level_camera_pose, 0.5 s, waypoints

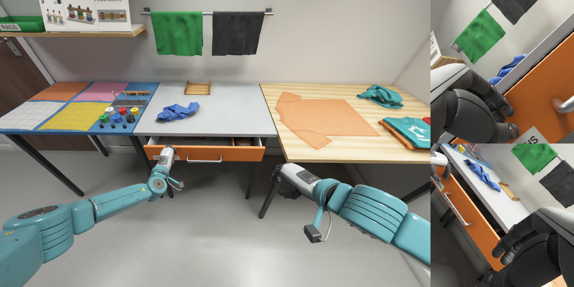R 185 429 253, -10 96 27, -35 -29 89, 20, tips 15 29 124, 21 64 126, 4 64 125. L -193 582 508, 1 71 71, -1 71 -71, 10, tips 15 -34 125, 21 -59 125, 4 -60 126. Base. Head 0 45. Camera 1291, 0 71 71, 100 0 0
R546607313490596527465471589020t500500500i500500500m500500500 L452646377501571571499571429010t500500500i500500500m500500500 B500500500 E500500

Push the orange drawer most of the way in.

L452645383501571571499571429012i501500500m500498500
